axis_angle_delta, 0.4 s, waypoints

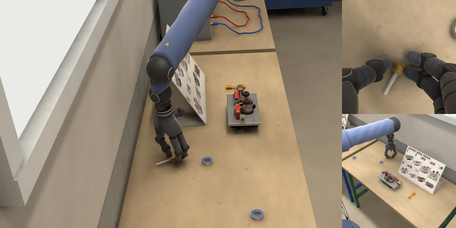R 864 -97 23, -8 -3 -100, -66 75 3, 21, tips 0 -23 176, 15 21 178, -15 21 178. Base. Camera 829 1416 1124, 2 -85 -52, -100 3 -8

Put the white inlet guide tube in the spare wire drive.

position: -0.1 0.1 -0.3; rotation: 0.40 0.91 -0.09 0.4; gripper: 0.0; thumb: 0.0 1.1 -0.3; index: 0.0 -0.9 -0.2; middle: 0.0 -1.0 -0.2
base: 0.0 0.0 0.0
